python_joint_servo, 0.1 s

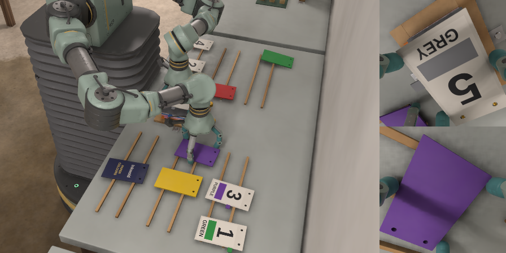R joints 80 50 -92 103 -129 98 118, 485 -274 19, 1 0 -100, 7 100 0, 103, tips 0 -61 147, 52 30 147, -51 30 146. L joints 78 -9 -83 91 -146 124 146, 380 -150 73, 0 0 -100, 0 100 0, 97, tips 0 63 146, 47 -27 147, -45 -27 147. Torso joints 271. Base. Camera 717 -1149 968, -21 69 -69, 95 30 2
right.servo_j([1.402, 0.874, -1.608, 1.803, -2.248, 1.715, 2.058])
right.gripper.move(0.103)
right.move_thumb(0.000, -0.061, 0.147)
right.move_index(0.052, 0.030, 0.147)
right.move_middle(-0.051, 0.030, 0.146)
left.servo_j([1.355, -0.165, -1.444, 1.592, -2.544, 2.159, 2.545])
left.gripper.move(0.097)
left.move_thumb(0.000, 0.063, 0.146)
left.move_index(0.047, -0.027, 0.147)
left.move_middle(-0.045, -0.027, 0.147)
torso.move(0.271)
base.move(0.000, 0.000, 0.000)

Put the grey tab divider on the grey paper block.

right.servo_j([1.393, 0.874, -1.608, 1.802, -2.252, 1.707, 2.061])
right.gripper.move(0.094)
right.move_index(0.044, 0.025, 0.147)
right.move_middle(-0.043, 0.025, 0.146)
left.servo_j([1.345, -0.162, -1.450, 1.594, -2.550, 2.153, 2.547])
left.gripper.move(0.094)
left.move_thumb(0.000, 0.061, 0.146)
left.move_index(0.046, -0.026, 0.147)
left.move_middle(-0.046, -0.026, 0.147)
